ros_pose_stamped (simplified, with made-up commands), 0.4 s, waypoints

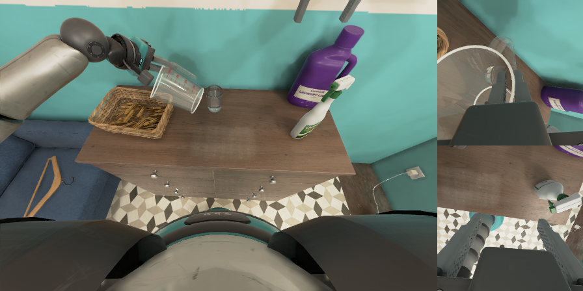R 427 -208 415, 0 0 -100, 0 -100 0, 80. L 527 145 240, 62 -44 -65, 36 -58 73, 10. Camera 75 -1 539, 48 -1 -88, -2 -100 0
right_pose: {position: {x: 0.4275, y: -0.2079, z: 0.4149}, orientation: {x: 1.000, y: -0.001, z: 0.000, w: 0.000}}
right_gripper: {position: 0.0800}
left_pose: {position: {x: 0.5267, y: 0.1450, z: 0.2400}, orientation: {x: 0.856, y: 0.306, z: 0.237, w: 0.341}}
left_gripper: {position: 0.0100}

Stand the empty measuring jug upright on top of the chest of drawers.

right_pose: {position: {x: 0.4273, y: -0.2080, z: 0.4149}, orientation: {x: 1.000, y: -0.001, z: 0.000, w: 0.000}}
left_pose: {position: {x: 0.4783, y: 0.0694, z: 0.2529}, orientation: {x: 0.923, y: 0.126, z: 0.273, w: 0.240}}
left_gripper: {position: 0.0003}
